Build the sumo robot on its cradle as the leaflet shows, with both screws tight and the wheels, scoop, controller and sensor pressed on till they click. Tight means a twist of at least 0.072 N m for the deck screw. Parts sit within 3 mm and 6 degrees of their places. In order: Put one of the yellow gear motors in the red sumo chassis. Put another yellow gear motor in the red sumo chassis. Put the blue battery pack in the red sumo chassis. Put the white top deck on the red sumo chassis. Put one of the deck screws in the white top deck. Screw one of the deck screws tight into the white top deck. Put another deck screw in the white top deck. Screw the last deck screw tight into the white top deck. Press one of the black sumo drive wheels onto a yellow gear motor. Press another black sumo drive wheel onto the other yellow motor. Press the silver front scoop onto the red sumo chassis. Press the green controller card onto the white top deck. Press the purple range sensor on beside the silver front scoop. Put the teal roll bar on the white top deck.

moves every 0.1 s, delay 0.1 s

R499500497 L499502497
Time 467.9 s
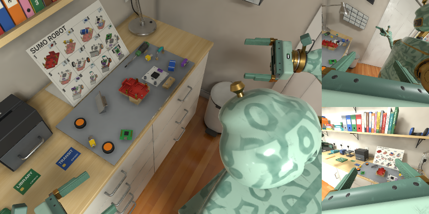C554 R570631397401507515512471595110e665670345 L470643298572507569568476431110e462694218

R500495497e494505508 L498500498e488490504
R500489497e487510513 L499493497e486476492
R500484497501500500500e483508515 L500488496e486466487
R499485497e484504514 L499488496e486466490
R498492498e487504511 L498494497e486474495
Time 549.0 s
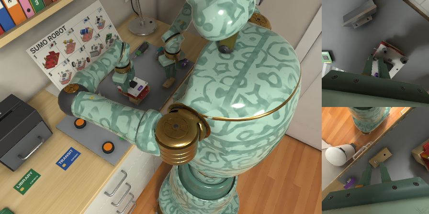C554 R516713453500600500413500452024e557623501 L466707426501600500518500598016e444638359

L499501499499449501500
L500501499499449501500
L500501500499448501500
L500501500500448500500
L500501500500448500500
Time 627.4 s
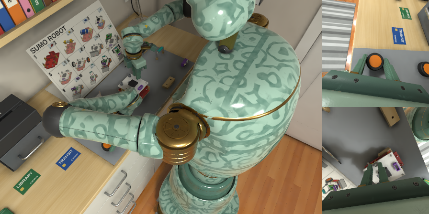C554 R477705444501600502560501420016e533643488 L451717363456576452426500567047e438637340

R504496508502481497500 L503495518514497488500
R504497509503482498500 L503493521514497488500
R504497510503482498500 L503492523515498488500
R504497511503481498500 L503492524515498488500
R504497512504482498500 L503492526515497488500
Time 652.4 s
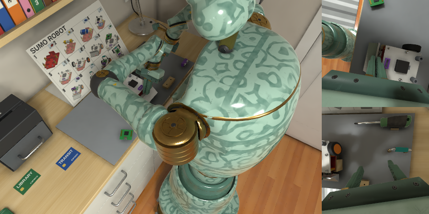C554 R504704473467594510530500595070e576623504 L488710424480594471416499554005e461646380

L501498500500500500508
hold
hold
L500495500
L500487500
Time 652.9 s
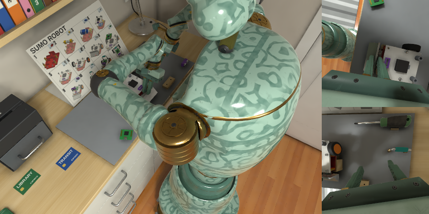C554 R504704473467594510530500595070e576623504 L488709424480594471416499554013e461645380

L497483497500505500500
L491485493500512499500
L485487489500517499500
L481487486500518500500
R497499493500496500500 L479487484500519500500
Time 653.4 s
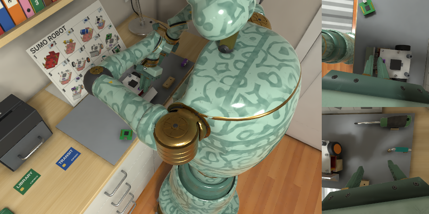C554 R504704473467594510530500595070e576623504 L484702422477594474425500567013e457639377

R492499480500489500500 L477486482499519500500
R489499470500483500500 L474486480499518500500
R488498466500481500500 L471487478500518500500
R487497465500481500500 L470487477500518500500
R487496465500482501500 L470486476500519499500
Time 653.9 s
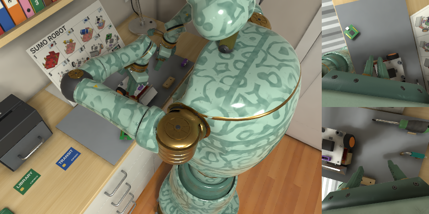C554 R499704462466594503508500600070e568622503 L471695411469594484454499589013e446629363

R487496464500482501500 L469487475500519499500
R486495463499481500500e469495490 L468488475500518500500
R486496463499481500500e468494488 L467488475499518500500
R486496463500482501500e469494488 L467489474499518500500
R487496463500482501500e468496484 L467490474500518500500
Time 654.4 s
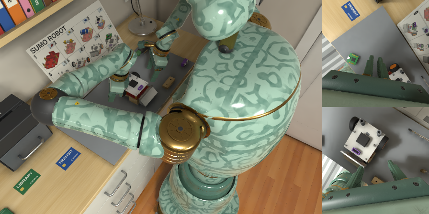C554 R491702442467594491473500596070e551620498 L453688398466594496488500599013e438621339

R487496463499481500500 L468491474500519500500
R487497463499482500500 L469493475500519500500
R487498463499482500500 L470495476500518500500
R487499463499481500500 L471495477500518500500
R487500464499481501500 L473497478500519500500
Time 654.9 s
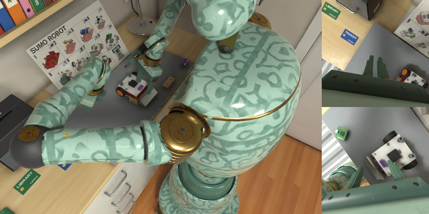C554 R484701422472594480442500581070e534619488 L436684384467594508523500597013e438618311

R488502465500482501500 L475499480500518500500
R488503465500482501500e474501474 L478500482500518500500
R488504465499482500500 L484500486500514500500
R488505466499482500500 L493500493
R489508467499482500500
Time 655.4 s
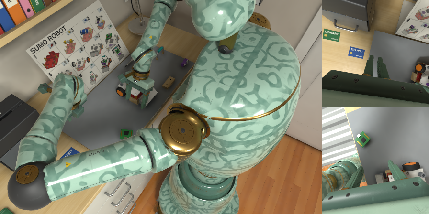C554 R477702402480594471417500556070e520620475 L423683374471594518553500585013e443621293

R489510468499481501500
R490512469499481501500
R490514471500482501500
R491517472500482501500
R492519474499482500500
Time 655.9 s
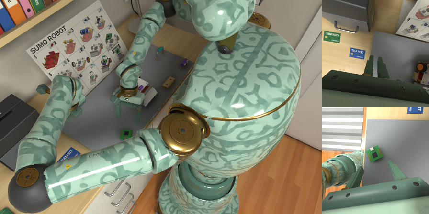C554 R471709385492594466403500524070e509628460 L423683373471594518554500584013e444621292

R494515481499487500500
R497507491500494501500
hold
hold
hold
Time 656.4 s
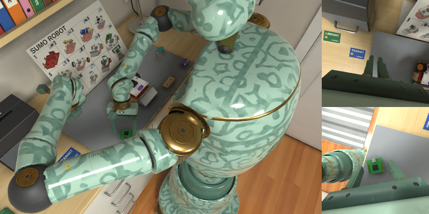C554 R468715377498594465400500505070e506635451 L423683373471594518554500584013e444621292

L500500500
hold
hold
L500500500
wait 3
R502503500
R503507499
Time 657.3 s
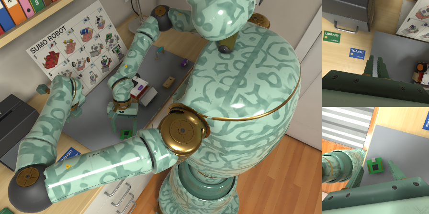C554 R468715377498594465400500505070e506634451 L422683374471594518554500584013e444621292

R502510499
R501512499
R501510500
R500506500
hold
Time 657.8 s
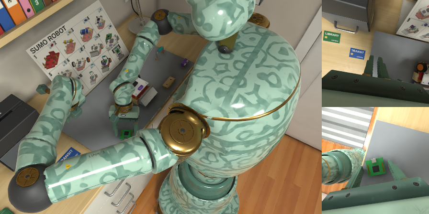C554 R469720377498594465400500505070e506638450 L422683374471594518554500584013e444621292

R501500500
hold
hold
R500500500500500500460
R500500500500500500460
R501499500500500500460
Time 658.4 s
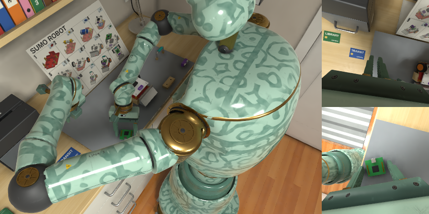C554 R468721377498594465400500505051e506638450 L422683374471594518554500584013e444621292

R501499500500500500490
R500499500500500500490
R500495500500500500490
R501491500500501500500
R500491503500508500500
R499493506500515500500
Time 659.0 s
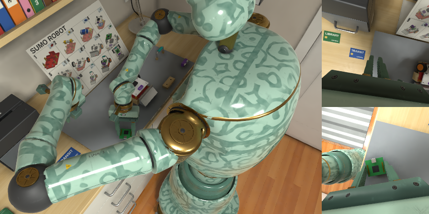C554 R469719377498594465400500506049e506637451 L422683374471594518554500584013e444621292

R500494509500517500500
R500494511500518500500
R501493512500518500500
R500492513500518500500
R500492515500518499500
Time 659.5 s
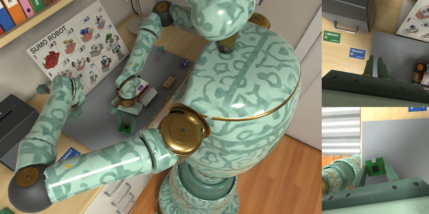C554 R468715382487593467407500536049e508632456 L422683374471594518554500584013e444621292

R501491516501518499500
R501490516501518500500
R501491517500518500500 L501499500
R501491519500518500500
R501490520501518500500
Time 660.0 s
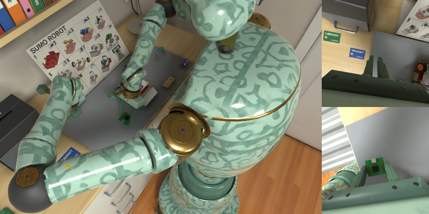C554 R468710391477593473425500566049e511627463 L422683374471594518554500584013e444621292

R501490520501518500500
R502490520500518500500e507490510
R502491521500518500500
R502491522501518499500
R502491521501518499500
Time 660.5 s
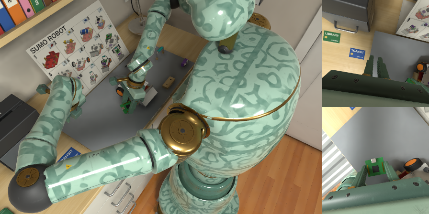C554 R469705402468593482452500588049e515622470 L423683374471594518554500584013e443621292

R502492522500519500500
R502492522500518500500
R502493522501518500500
R502494521501518500500
R503495520500518500500
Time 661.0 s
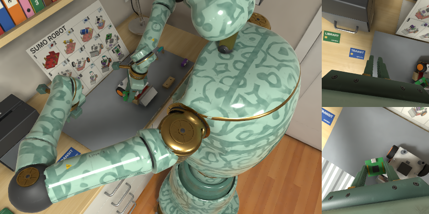C554 R470701414465593494485500599049e520619475 L423683374471594518554500584013e443621292

R503495520500518500500
R503496520501518500500
R502498520501518500500
R502500519501518499500
R503501518500518499500
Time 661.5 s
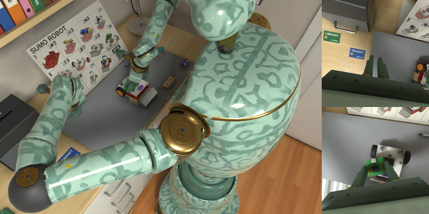C554 R471699425465593507519500598049e523618479 L423683374471594518554500584013e443621292

R503502517500518500500e501499500
R503504516501518500500
R502504514501517500500
R502503508500510500500
hold
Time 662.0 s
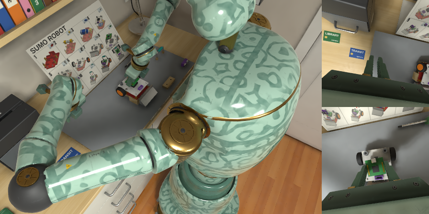C554 R472701434469594518551500586049e524619480 L423683374471594518554500584013e443621292

hold
R500500499500500500500
hold
R501503499500501500500
R501506498501502500500
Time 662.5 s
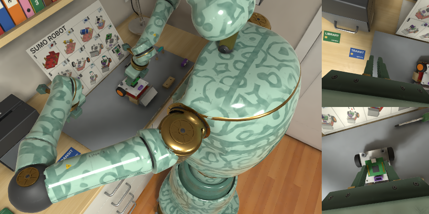C554 R472701435470594519553500585049e524619480 L423683374471594518554500584013e443621292

R501507499
R500506500
R500506500
R501506499
R501505499
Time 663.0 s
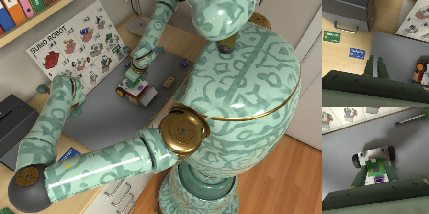C554 R472705435471593520555499584049e523622479 L423683374471594518554500584013e443621292

R500506500
R500506500500500500500
hold
hold
hold
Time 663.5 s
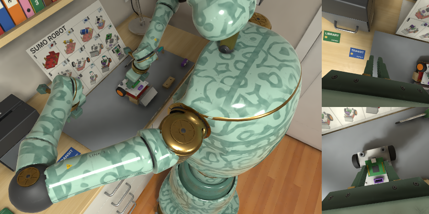C554 R472705435469593520555501583049e523622479 L423683374471594518554500584013e443621292

R500503500
R500500500
hold
hold
R500500499500500499515
L500500500
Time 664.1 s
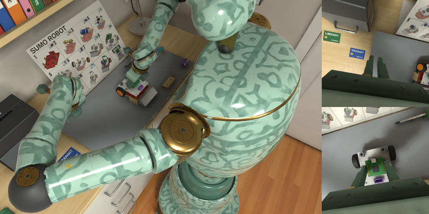C554 R472705435469593520555501583049e523622479 L423683374471594518554500584013e444621292

hold
R501499500
R501497500
R501490500
R503483502
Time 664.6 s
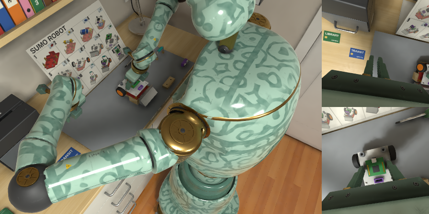C554 R472705434470593520555500583064e523622479 L423683374471594518554500584013e443621292

R516485512499499498500
R531492522497499495500
R539498529497499495500
R542502532497499496500
R543505532498499496500e545498527
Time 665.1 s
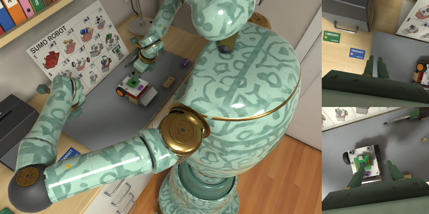C554 R484699443474595516554500584064e534618489 L423683374471594518554500584013e443621292

R544506532498500496500e548499523
R543507532498500496500e552502521
R543509532498499496500e555502518
R543511531498499496500e559510515
R542511531498499497500e565520510
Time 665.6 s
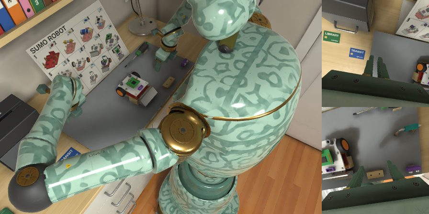C554 R507703460480597512553500585064e562618501 L423683374471594518554500584013e444621292

R541512531498500497500e568525504
R541513530498500496500e564524497
R537514527499500496500e553518493
R529513522499499497500e538512491
R516508512e521507494
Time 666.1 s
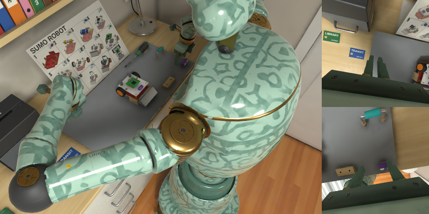C554 R529710477486599508552501586064e597630503 L423683374471594518554500584013e443621292

R506502504500500499500
hold
hold
hold
hold
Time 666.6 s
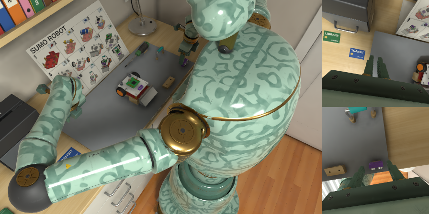C554 R533712480488599507551500586064e603631501 L423683374471594518554500584013e443621292

hold
R499499500
hold
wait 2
R502503499500502500500
R503508499500504500500
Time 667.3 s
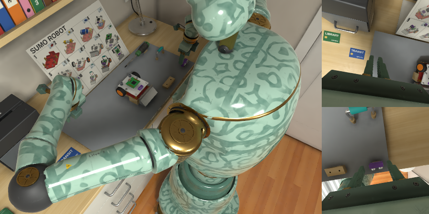C554 R533712480488599507551500586064e602631501 L423683374471594518554500584013e443621292

R502513499500503500500
R500516500
R500513500
R501507500
R501502499
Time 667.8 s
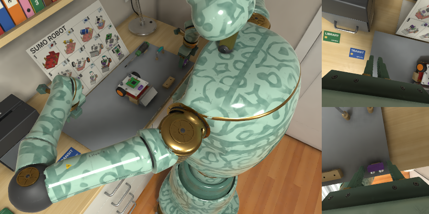C554 R533719480488599507554500584064e600633502 L423683374471594518554500584013e443621292

hold
hold
hold
R500500500500500500460
R500500500500500500460
R500499500500500500460
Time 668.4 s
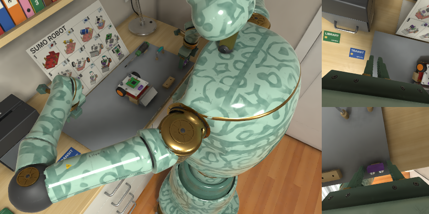C554 R533719480488599507554500584049e600633502 L423683374471594518554500584013e443621292

R500499500500500500490
R501496500500500500490
R501490499500500500490
R494484493
R481482482
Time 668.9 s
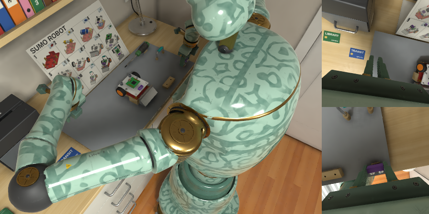C554 R533716480488599507555500584043e601633502 L423683374471594518554500584013e443621292

R471482472e454492508
R467482467e447490507
R465481465500500500500e443490503
R465481465
R465483465
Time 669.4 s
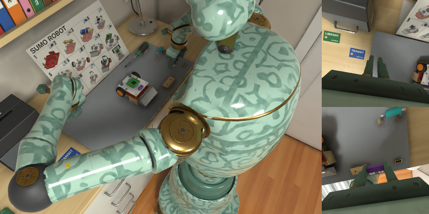C554 R516706464488599508555500584043e577628504 L423683374471594518554500584013e443621292

R464485465
R464486464
R464488464
R463491464
R463494463
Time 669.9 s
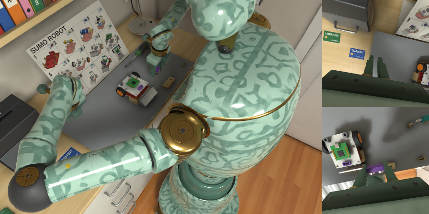C554 R496699444489599508555500584043e547626497 L423683374471594518554500584013e443621292

R465499466
R470505471e466503474
R479506480
R491503491
hold
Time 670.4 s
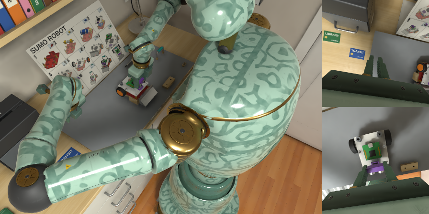C554 R481700429489599508555500584043e526627483 L422684374471594518554500584013e443621292

hold
hold
hold
R500503501500501500500
R500507502
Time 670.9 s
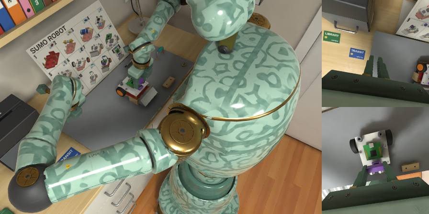C554 R481700429488599507555500584043e526627483 L422683374471594518554500584013e443621292

R500508501
R500506500
R500505500
R501505500
R500507500
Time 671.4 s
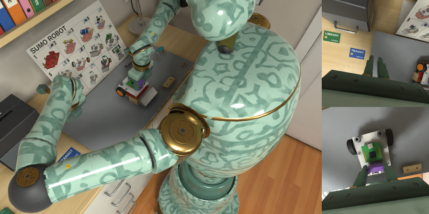C554 R481703429488599507555500583043e526630483 L423683374471594518554500584013e443621292

R500506500
R500504500
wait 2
R500501501
R500499501
hold
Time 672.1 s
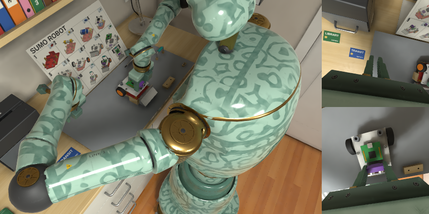C554 R481705429488599507555501583043e526631483 L423683374471594518554500584013e443621292

hold
R499499500501500500540
R499499500501500500540
R500499500500500500529
R501499500
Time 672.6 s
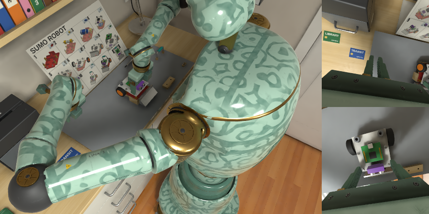C554 R481705429488599508555500583085e526631483 L422683374471594518554500584013e443621292

R501497500
R501488500
R502478503
R505478516502500501500
R510485531503500503500
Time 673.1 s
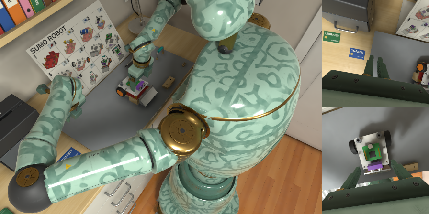C554 R481698430487599508555501583086e527627484 L422683374471594518554500584013e443621292

R514493542502500504500
R515499547502500503500
R516503549502500503500
R515506547502500503500
R515508547502500503500
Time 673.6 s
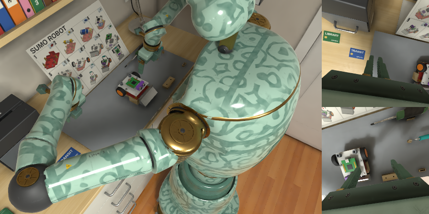C554 R489696455481597512555501584086e546624496 L423683374471594518554500584013e443621292

R515509547503500502500
R516510547503500502500
R515510547502500503500e541504508
R516510547502500503500e538502505
R515510545502500503500
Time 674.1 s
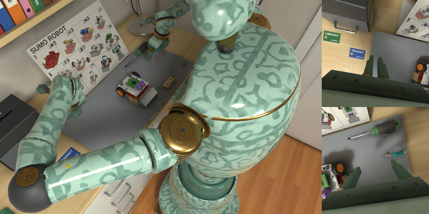C554 R497702481476596515555500584086e569627504 L423683374471594518554500584013e443621292

R513509541502500503500
R511507533502500503500
R506504518
R502501505
hold
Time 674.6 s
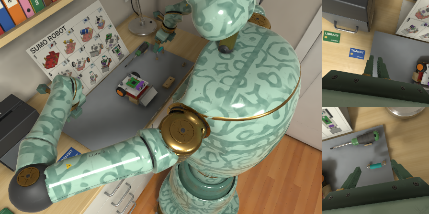C554 R503706497472594517554501584086e583629504 L423683374471594518554500584013e443621292

hold
R500502499
R501505499
R501511499
R500516499
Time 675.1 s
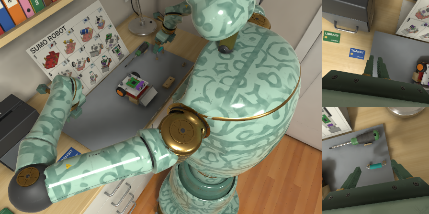C554 R503708497472594518554500584086e583629504 L423683374471594518554500584013e443621292

R500518500
R500516500
R501511499
R501506499
R500502500
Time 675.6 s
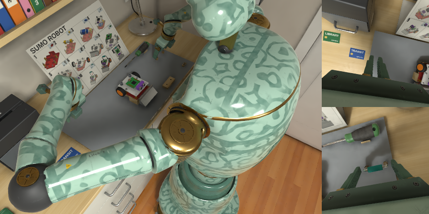C554 R503716497472594518554500584086e581633504 L423683374471594518554500584013e443621292

hold
hold
hold
R501499500500501500460
R501499500500501500460
R500500500500500500460
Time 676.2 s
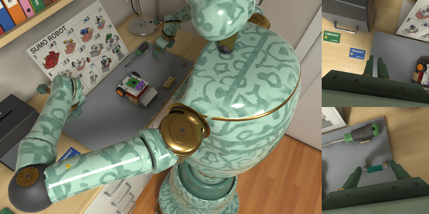C554 R503716497472594518555500584067e581633504 L423683374471594518554500584013e443621292

R500500500500500500490
R500495500500500500490
R500486500500500500490
R496480492
R487480479e483490500
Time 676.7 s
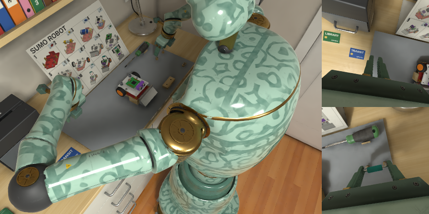C554 R502712497472594518555500584065e582633504 L423683374471594518554500584013e443621292

R479482470e470490499
R475482464e464491497
R474482462
R474482462
R474483461500500500500
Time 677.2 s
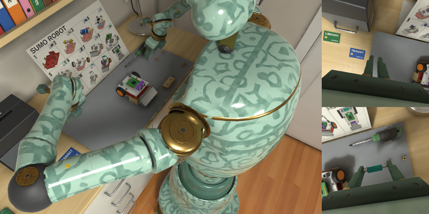C554 R490702479472594518555500583065e567628503 L423683374471594518554500584013e443621292

R473485461
R473487460
R473489460e457492480
R473492459
R472495459
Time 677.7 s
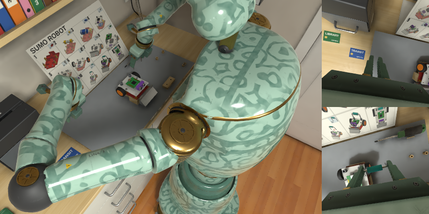C554 R475695457473594518555500583065e544624495 L423683374471594518554500584013e443621292

R475500463
R478504468
R485505478
R494503490
hold
